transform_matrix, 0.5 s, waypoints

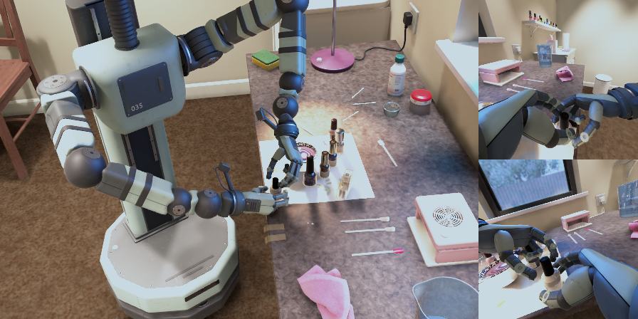R 501 160 27, -43 79 -43, 88 48 -1, 41, tips 13 12 104, 20 66 105, 6 66 105, -8 34 55. L 497 170 63, 13 -73 -67, -98 -18 0, 32, tips 13 -17 104, 20 -62 105, 6 -61 105, -9 -34 55. Camera 1313 -381 955, -67 37 -64, 53 84 -8
right matrix: -0.198 0.879 -0.434 0.501 0.378 0.477 0.794 0.160 0.904 -0.007 -0.426 0.027; gripper: 0.041; thumb: 0.013 0.012 0.104; index: 0.020 0.066 0.105; middle: 0.006 0.066 0.105; ring: -0.008 0.034 0.055
left matrix: 0.119 -0.984 0.130 0.497 -0.656 -0.176 -0.734 0.170 0.745 0.002 -0.667 0.063; gripper: 0.032; thumb: 0.013 -0.017 0.104; index: 0.020 -0.062 0.105; middle: 0.006 -0.061 0.105; ring: -0.009 -0.034 0.055

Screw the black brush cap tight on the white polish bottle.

right matrix: -0.198 0.879 -0.434 0.502 0.378 0.477 0.793 0.160 0.904 -0.007 -0.427 0.028; gripper: 0.032; thumb: 0.013 0.017 0.104; index: 0.020 0.061 0.105; middle: 0.006 0.061 0.105
left matrix: 0.208 -0.952 0.226 0.496 -0.639 -0.307 -0.705 0.169 0.741 0.002 -0.672 0.062; gripper: 0.020; thumb: 0.013 -0.024 0.103; index: 0.019 -0.059 0.105; middle: 0.006 -0.058 0.105
